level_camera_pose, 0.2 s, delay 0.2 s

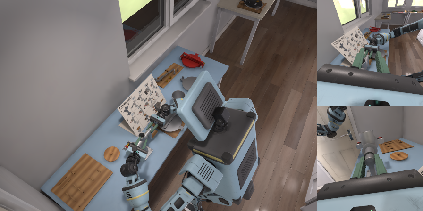R -79 1392 838, -55 1 -83, -83 0 55, 25. L -110 1187 643, 28 22 93, 90 26 -34, 31. Base. Camera 1561, -1 80 60, 100 1 0
R480848459445501417417500555025 L473797411528522593590526466031 B500500500

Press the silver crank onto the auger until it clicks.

R479848457445500417417501555000 B500500499
